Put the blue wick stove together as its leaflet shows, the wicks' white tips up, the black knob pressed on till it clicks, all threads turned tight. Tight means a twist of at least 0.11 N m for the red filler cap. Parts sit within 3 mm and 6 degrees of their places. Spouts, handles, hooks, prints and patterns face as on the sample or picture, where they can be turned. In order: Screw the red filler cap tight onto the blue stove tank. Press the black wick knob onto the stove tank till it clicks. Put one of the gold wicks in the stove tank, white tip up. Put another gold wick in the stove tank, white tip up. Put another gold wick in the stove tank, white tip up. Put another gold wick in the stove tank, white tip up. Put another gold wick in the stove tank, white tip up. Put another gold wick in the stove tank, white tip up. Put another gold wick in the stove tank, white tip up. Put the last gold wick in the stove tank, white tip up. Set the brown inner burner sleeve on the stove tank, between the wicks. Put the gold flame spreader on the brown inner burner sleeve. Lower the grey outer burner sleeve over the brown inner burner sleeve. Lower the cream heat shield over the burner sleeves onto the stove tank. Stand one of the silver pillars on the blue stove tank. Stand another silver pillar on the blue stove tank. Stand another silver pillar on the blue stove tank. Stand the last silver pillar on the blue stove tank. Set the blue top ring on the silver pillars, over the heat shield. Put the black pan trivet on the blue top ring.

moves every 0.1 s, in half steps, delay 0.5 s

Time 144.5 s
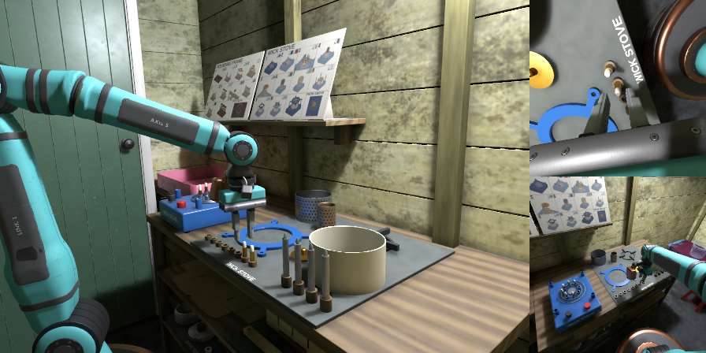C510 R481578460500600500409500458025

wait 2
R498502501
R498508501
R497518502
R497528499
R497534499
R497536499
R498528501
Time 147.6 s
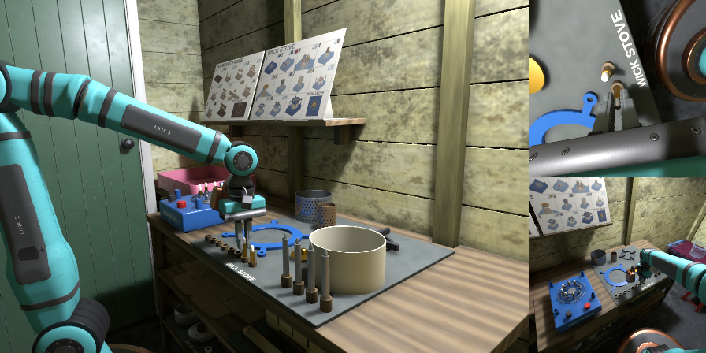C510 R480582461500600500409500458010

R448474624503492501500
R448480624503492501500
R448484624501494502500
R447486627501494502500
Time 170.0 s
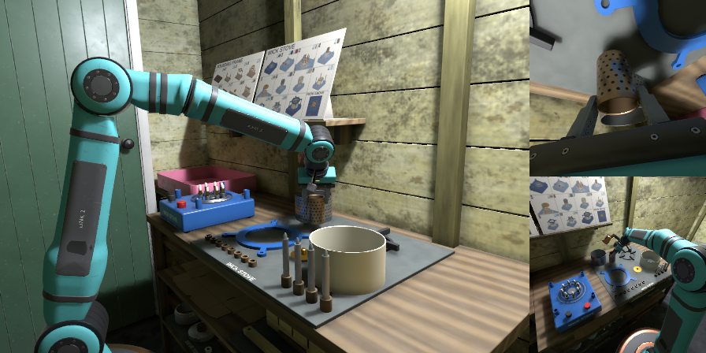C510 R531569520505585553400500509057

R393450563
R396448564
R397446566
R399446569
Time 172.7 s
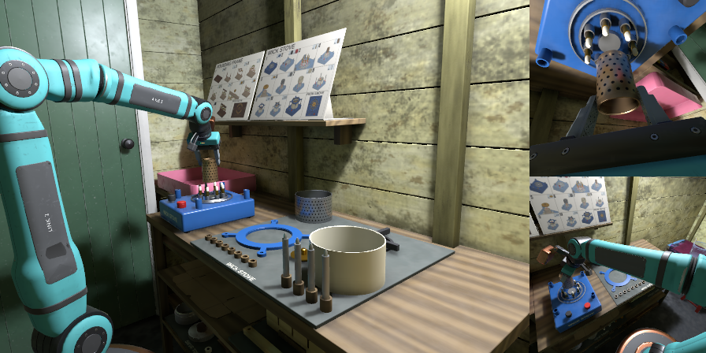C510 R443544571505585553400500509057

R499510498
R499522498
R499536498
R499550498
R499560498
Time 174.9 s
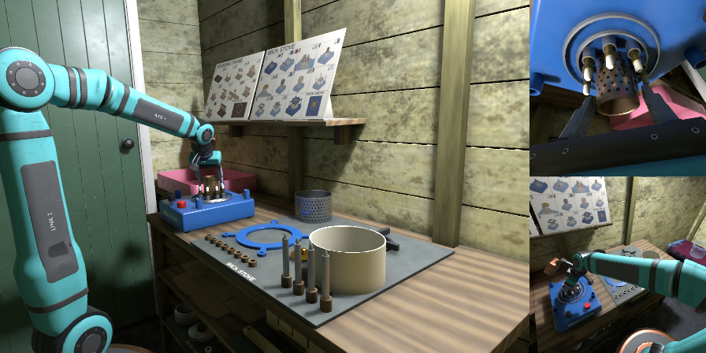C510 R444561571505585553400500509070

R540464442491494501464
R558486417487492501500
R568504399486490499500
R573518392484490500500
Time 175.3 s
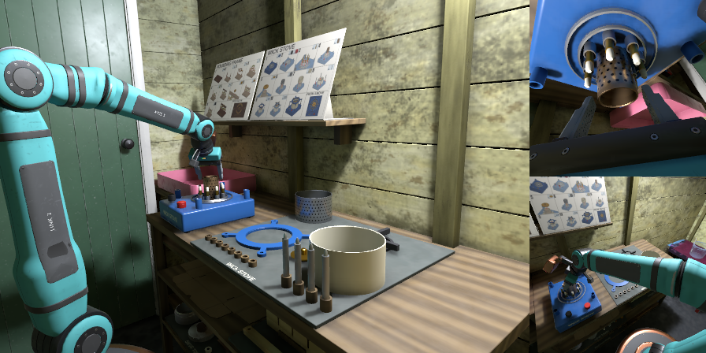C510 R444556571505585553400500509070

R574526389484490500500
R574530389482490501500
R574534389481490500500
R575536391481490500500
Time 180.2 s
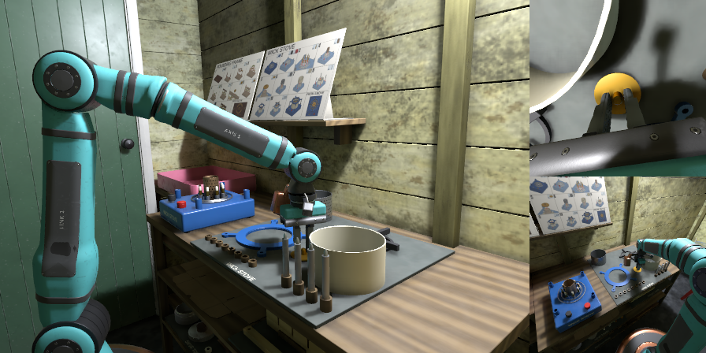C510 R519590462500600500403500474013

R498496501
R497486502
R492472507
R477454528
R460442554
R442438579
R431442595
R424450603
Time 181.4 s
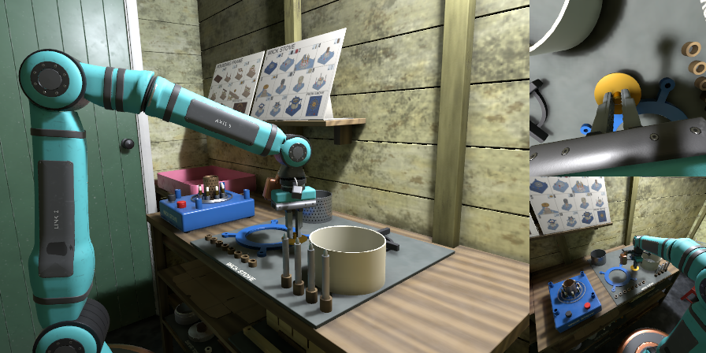C510 R511579473500600500403500474013

R420458608
R420458608
R420458608
R420456608
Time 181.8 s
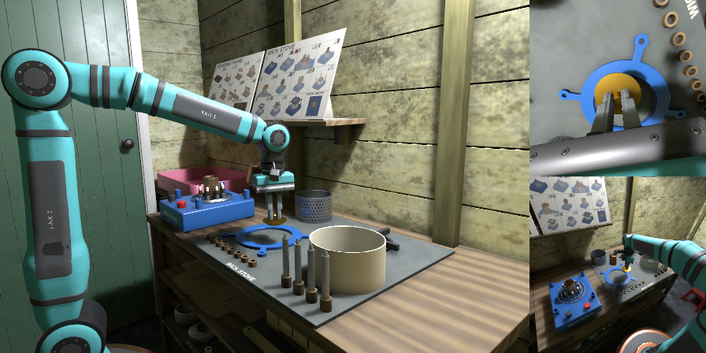C510 R500573490500600499403500474013

R423456609
R423456609
R423456609
R420458608
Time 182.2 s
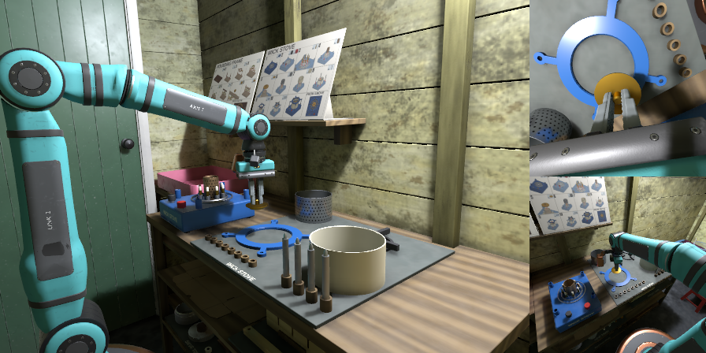C510 R487566508500600499403500474013

R420458608
R422458607
R423458609
R421460610
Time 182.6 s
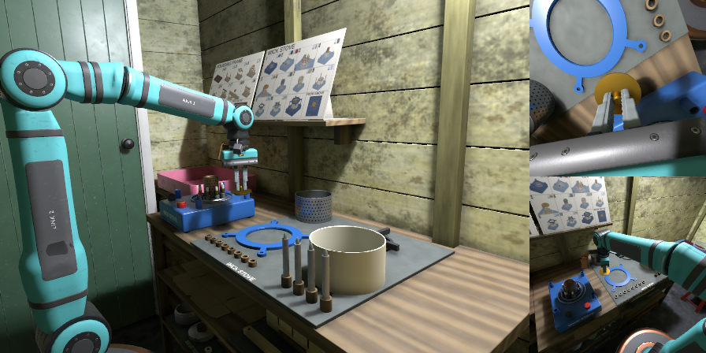C510 R474559527501600500403500474013

R423464609
R426476602
R435490590
R452506564
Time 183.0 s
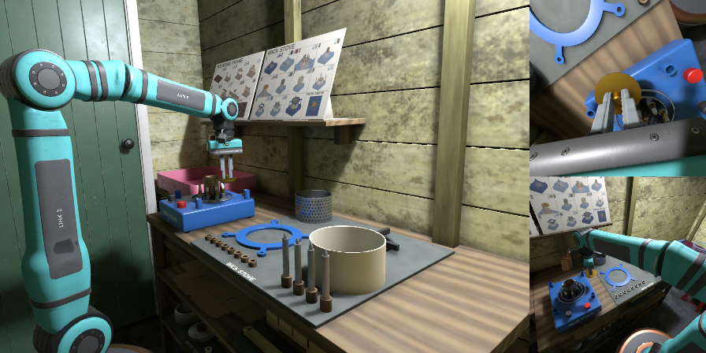C510 R459551548501600500403500474013

R471516538
R489514516
hold
hold
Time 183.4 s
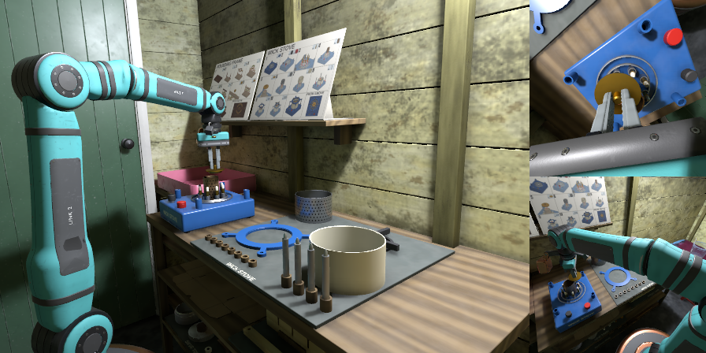C510 R448547564500600500403500474013

hold
hold
hold
hold
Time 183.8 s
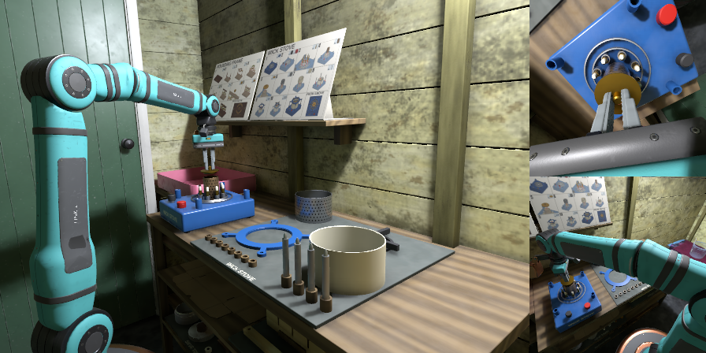C510 R443549571500600500403500474013

R501498495
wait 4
R499502498
R498508497
R498518497
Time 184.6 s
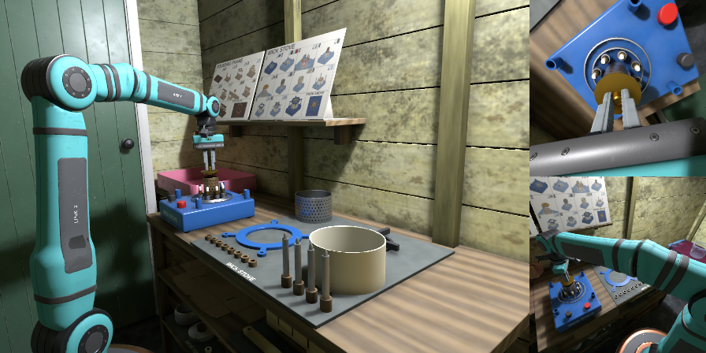C510 R444550570500600500403500474013

R500522496
R501522497
R501516497
hold
hold
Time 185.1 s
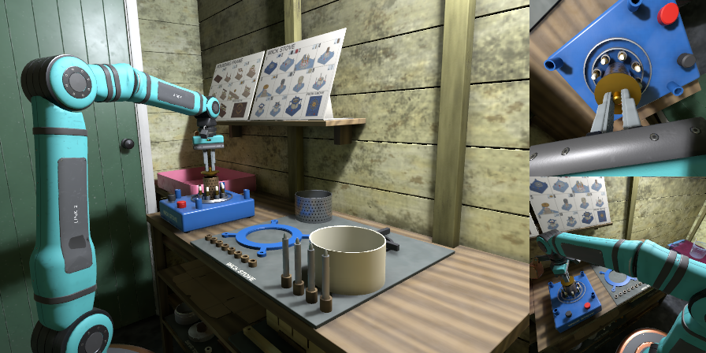C510 R443551570500600500403500474013

hold
R499500498500500500513
hold
hold
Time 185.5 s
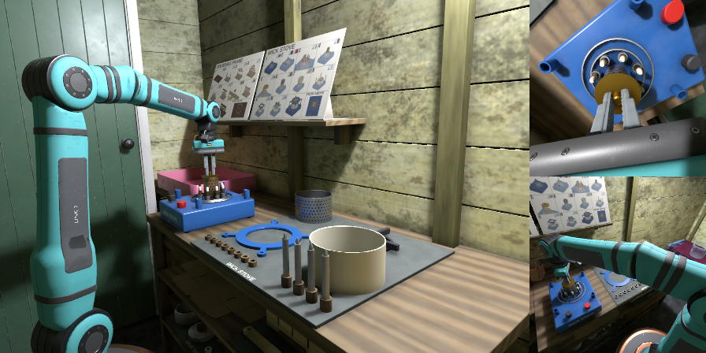C510 R444555570500600500403500474013

hold
R501490497
R501478497
R506466494499498498500
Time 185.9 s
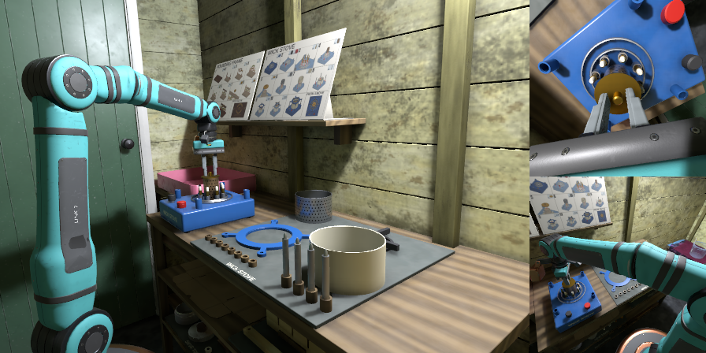C510 R444555570500600500403500474026

R519458489497494499500
R544462476492486498500
R576476464488478495500
R602496453483470494497
R619510446480466491500
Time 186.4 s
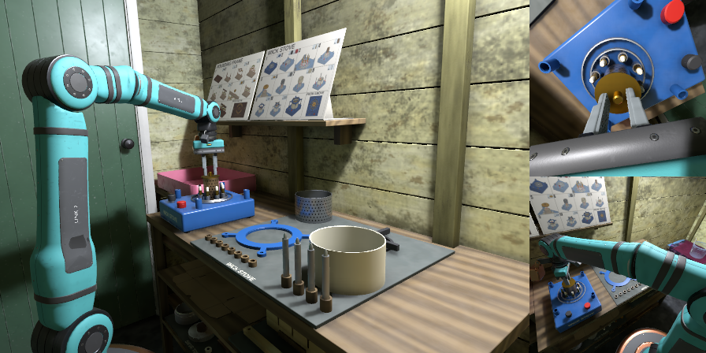C510 R444553570500600500403500474026

R626520442479464489500
R627524443481464488500
R627526443480464486500
R628528445482464485500
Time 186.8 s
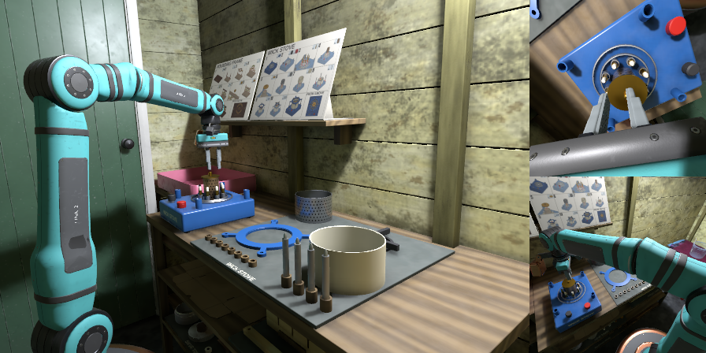C510 R452548567502600495406500466025

R628530445482462485500
R630530444484462484500
R630528444483462482500
R631526446484462481500
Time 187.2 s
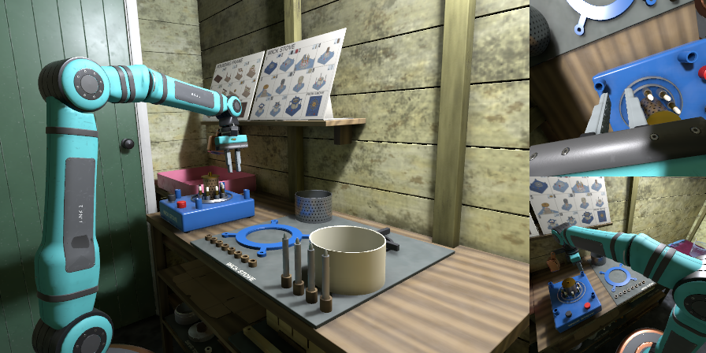C510 R471551558508599486414500449023

R630524448486462480500
R631520446488462479500
R625518449488466479500
R618520451490470483500
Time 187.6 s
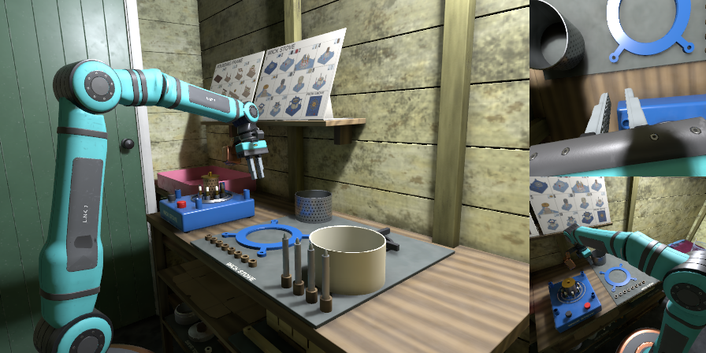C510 R492557549519596479427500431023

R594524463494476485500
R564524474
R533518485
hold
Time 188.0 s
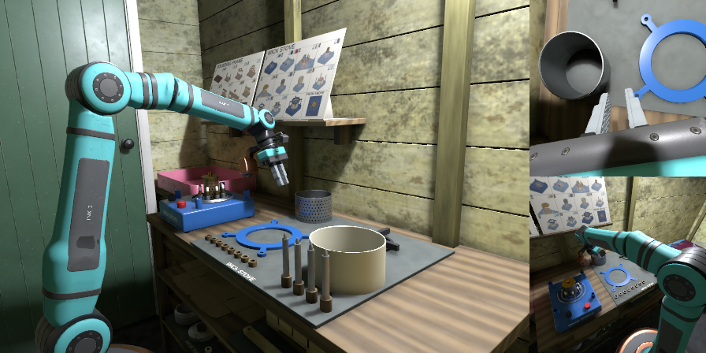C510 R517562539536591477446500416023

R503504498
hold
hold
hold
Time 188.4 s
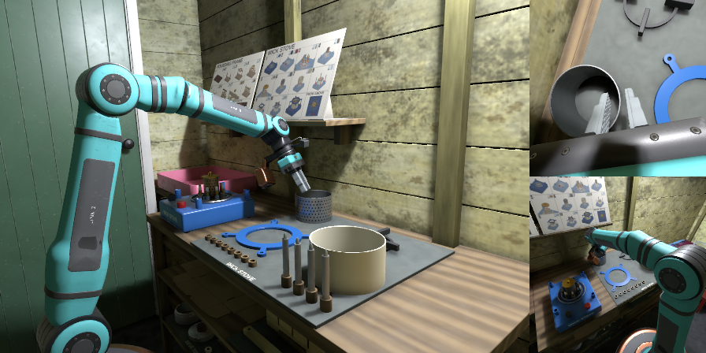C510 R532565533545587479457500410023

hold
hold
hold
R497498499
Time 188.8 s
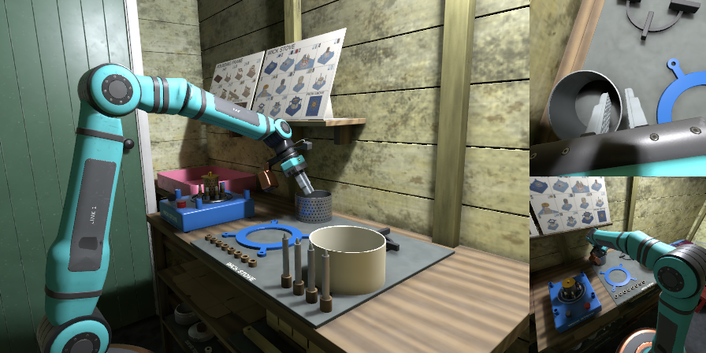C510 R534567533545587479458500409023

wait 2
R499502498
R499508498
R499520498
R499528498
R499536498
R499536498
R499528498
R499518498
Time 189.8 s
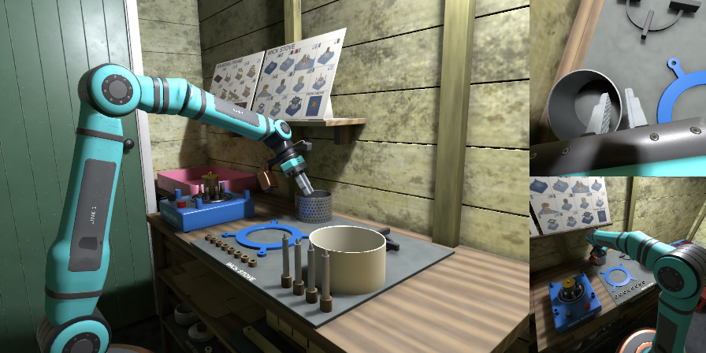C510 R533568533545587479458500409023

R500508500
hold
hold
R497498499500500500477
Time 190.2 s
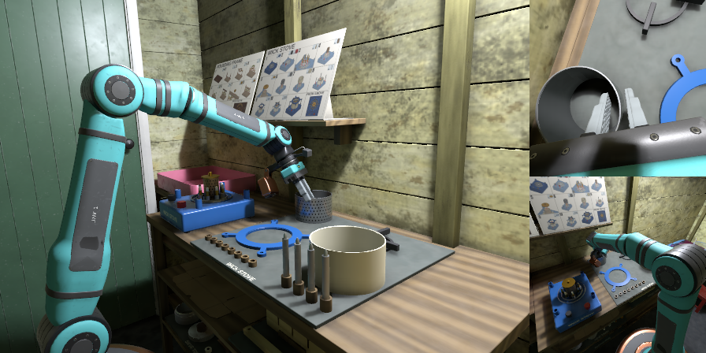C510 R534574533546586479458500409023

hold
hold
hold
hold
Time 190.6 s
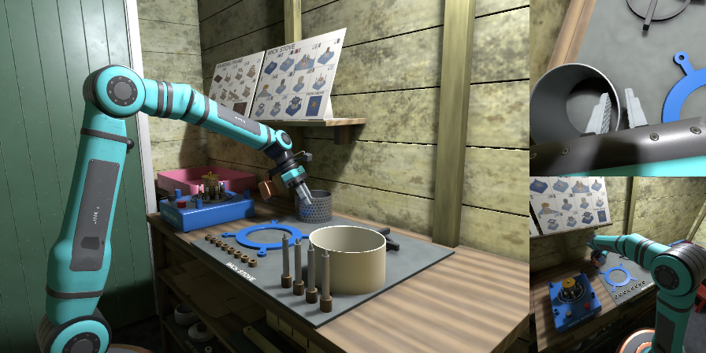C510 R534577533546587479458500409023

hold
hold
hold
R499494498
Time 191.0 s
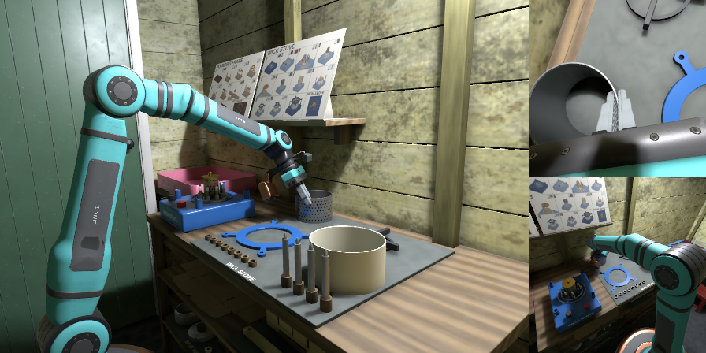C510 R533577533545587479458500409004

R499484498
R499468498500498500500
R495446499500496500500
R487426498500492500500
R476418498502490499500
R469420500502490499500
R468434498502492499500
R474452499500494500500
R485472498
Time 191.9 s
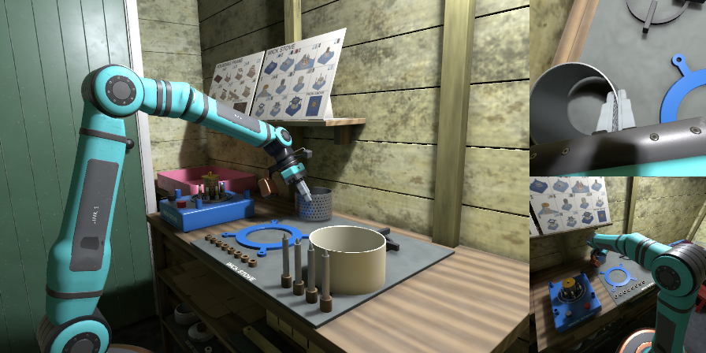C510 R533573533545587479459500409004

hold
hold
hold
R489488502502498499500
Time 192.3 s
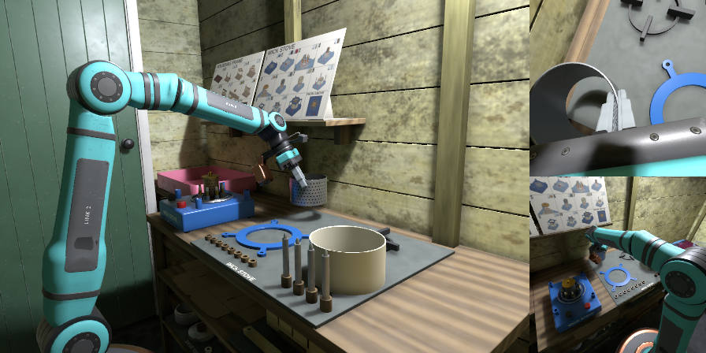C510 R528559533547587482464500407004

R475478505502494499500
R447464513502488499500
R419454520500480500500
R394446526500476500500
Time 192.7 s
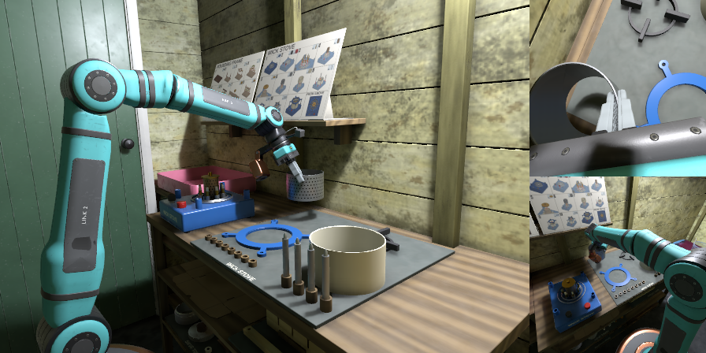C510 R527557533547587482465500406004

R381442531500472500500
R376438534502470499500
R376436534502470499500
R376434534501468502500
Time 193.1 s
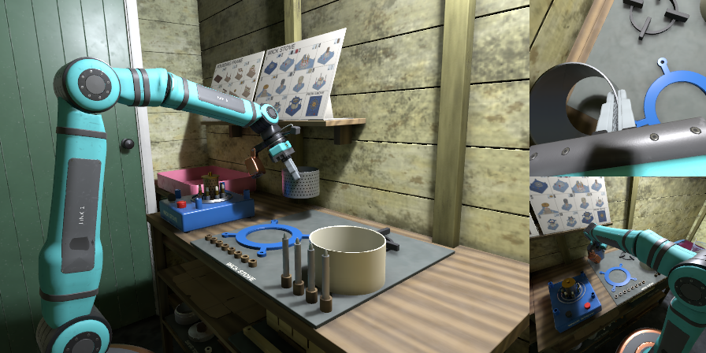C510 R522553534548587485469500405004

R376436534501470502500
R374442538501470502500
R371450537502470499500
R366460537500468500500
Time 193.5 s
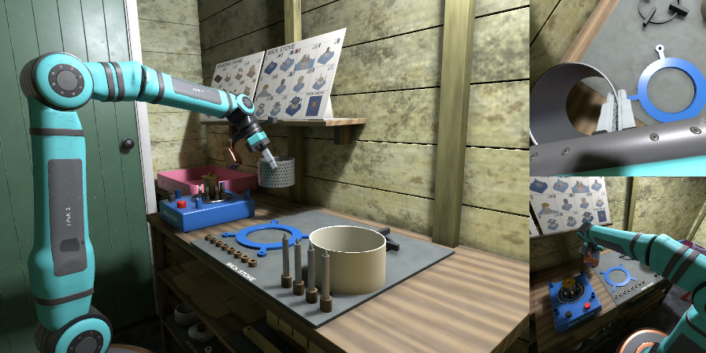C510 R502544540550586492486500401004

R366470537501468502500
R370482535501472502500
R382496533501476502500
R409508524
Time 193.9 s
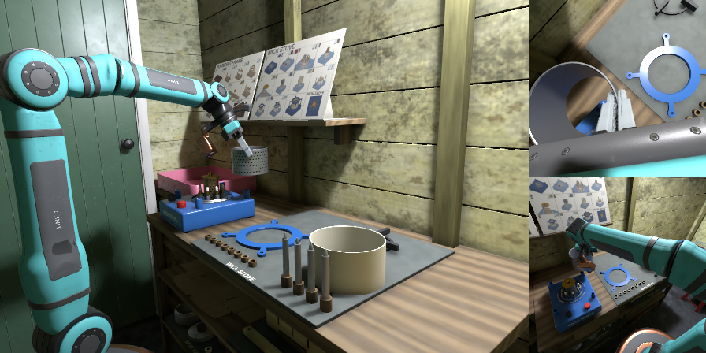C510 R479532547550586503506500400004

R439516515
hold
hold
hold
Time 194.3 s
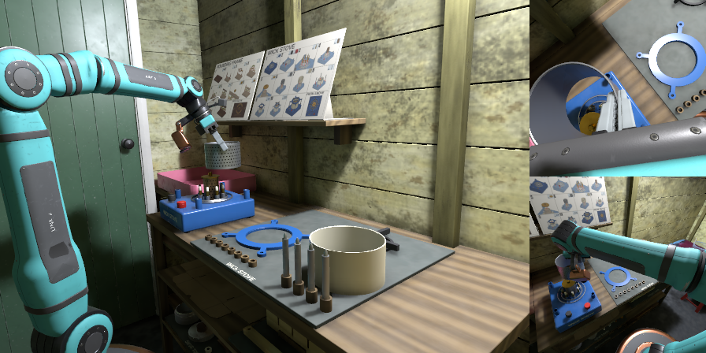C510 R457529553549586511522499403004

R497498499
hold
hold
R499504498
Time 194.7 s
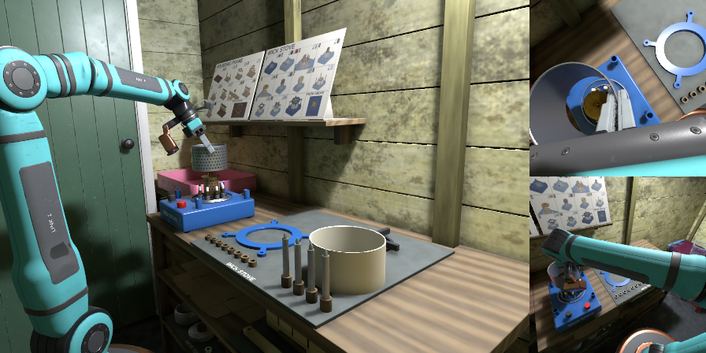C510 R449531555548587512525499403004

R498512497
R500528496
R499542498
R499562498503500501500
R499578498
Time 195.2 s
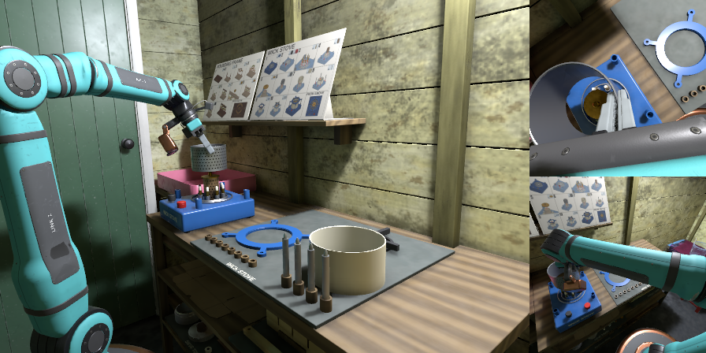C510 R449532556548587512525500403004

R499588498
R499588498
R498578497
R498564497
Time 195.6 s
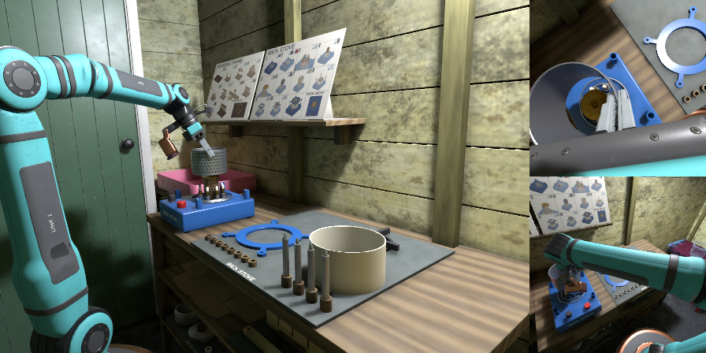C510 R449536555549587512525500403004

R498544497
R499530498
hold
hold
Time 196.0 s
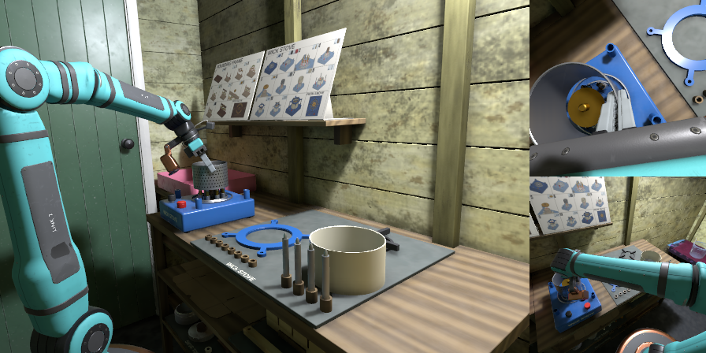C510 R449550556548587513525500403004

hold
hold
R499500498500500500510
hold
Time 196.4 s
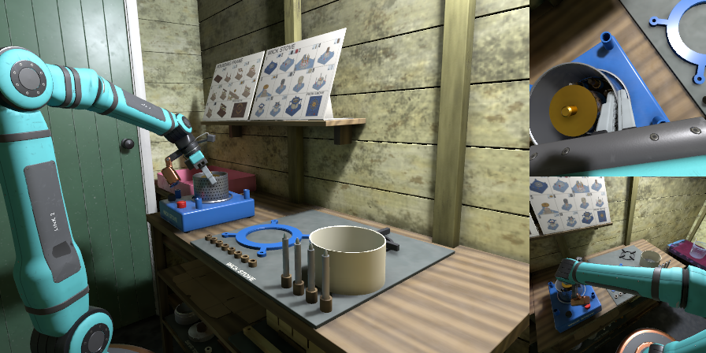C510 R449560556548587513525500403004

hold
R499496498
R499494498
R499484498
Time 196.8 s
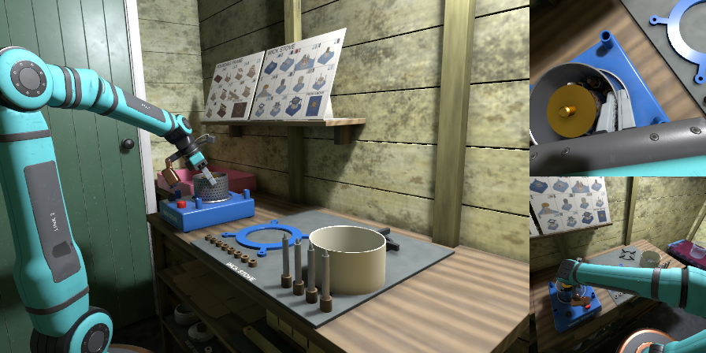C510 R449560555548587513525500403007

R499470498
R500452496
R506442490
R526444473500502500500
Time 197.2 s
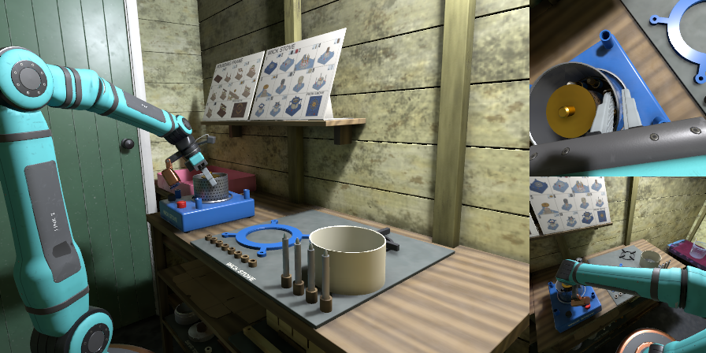C510 R449561556548587513525500403014

R548458451499504503510
R569474429497510507500
R582488414497514511500
R591500406497518514500
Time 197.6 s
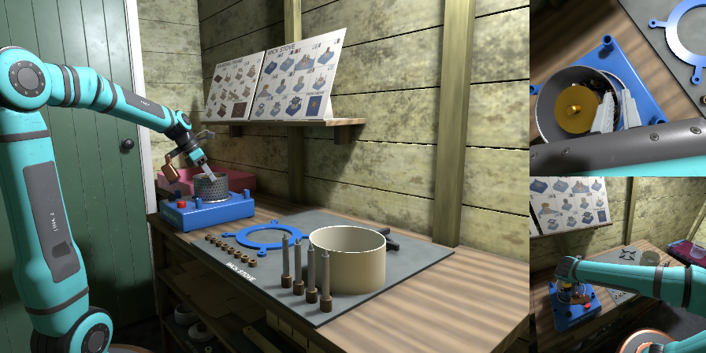C510 R449554555548587513525500403014

R593508403497520514500
R592514401497520514500
R591516402498522513500
R592518404498522513500
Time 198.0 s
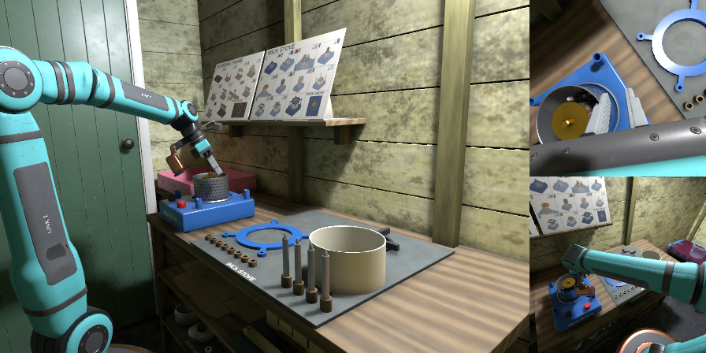C510 R457549547546588511522500403024

R592518404499522514500
R592520404499520514500
R592520404499520514500
R592520404499520514500
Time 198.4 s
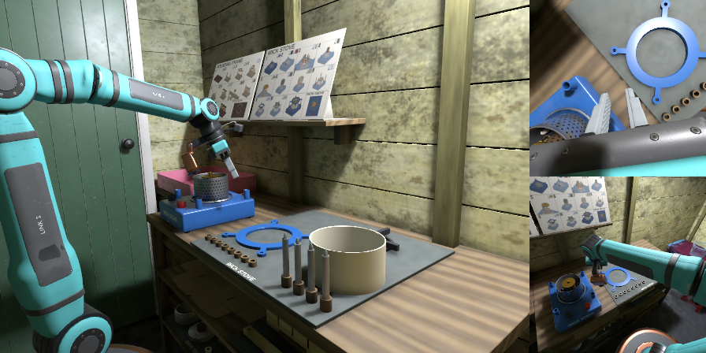C510 R473551531539592505512500401024

R592520404499522514500
R592518404499522514500
R593520405499520514500
R591518406501520513500
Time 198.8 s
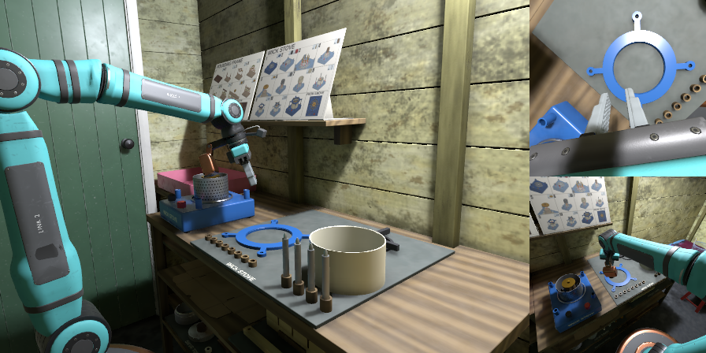C510 R489554515531595501500501400024

R591518406501520513500
R591514406501520513500
R591514406503520512500
R592512408504522514500
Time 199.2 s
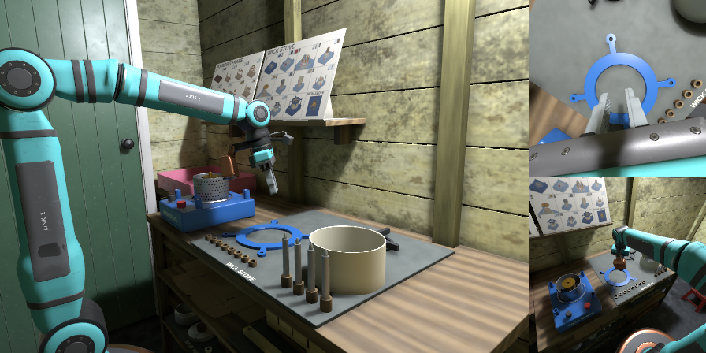C510 R506558497521598497486500401024

R591512406504522514500
R591510406504520514500
R590510409503518512500
R584510415503516510500
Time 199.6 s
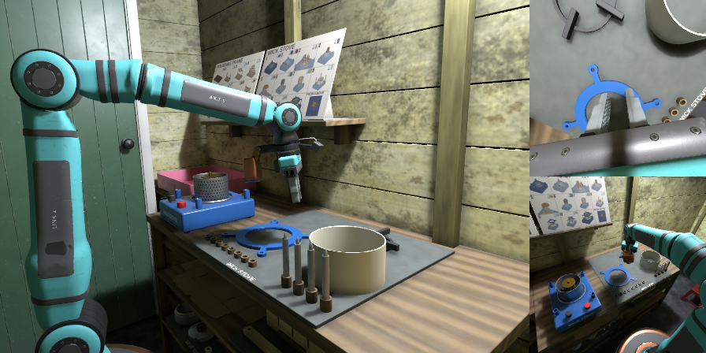C510 R522561481513599497475500403024

R578514424502512508500
R556516441502508503500
R536516462
R515510482
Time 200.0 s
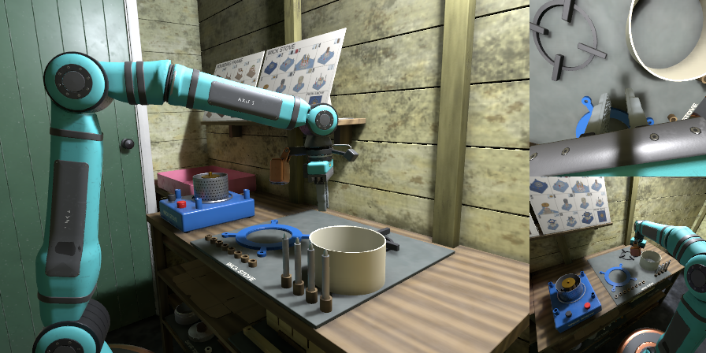C510 R536563467505600499464500407024

hold
hold
hold
hold
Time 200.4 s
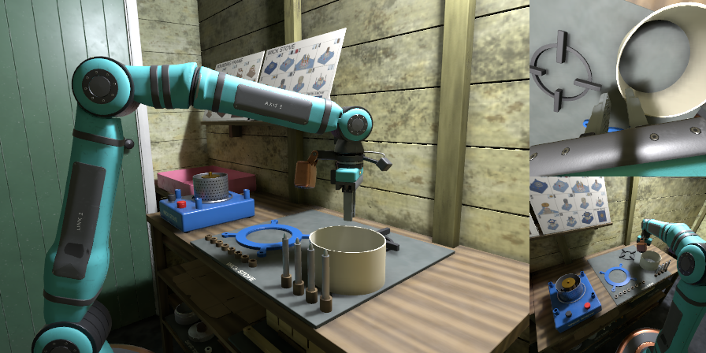C510 R549566454500600501458501409024

hold
hold
R497496502
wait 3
R498500501
R498506501
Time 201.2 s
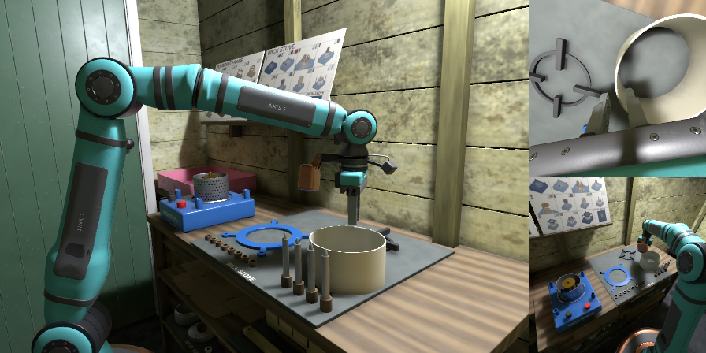C510 R550567453500600500458500409024

R498516501
R498526501
R498532501
R496532500
R497526499
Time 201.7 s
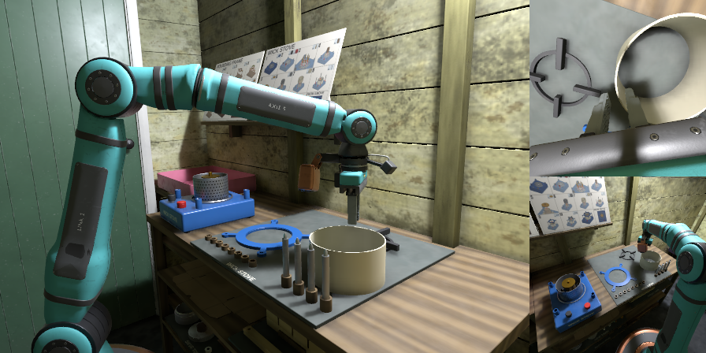C510 R550567453500600500458500409024

R497516499
R498508501
hold
hold
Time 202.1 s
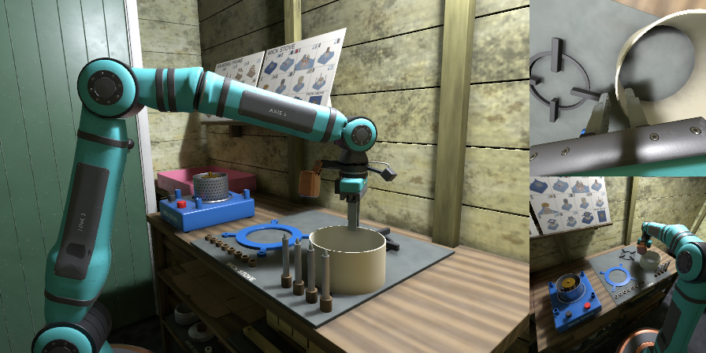C510 R550572453500600500458500409024

R497498499500500500476
hold
hold
hold
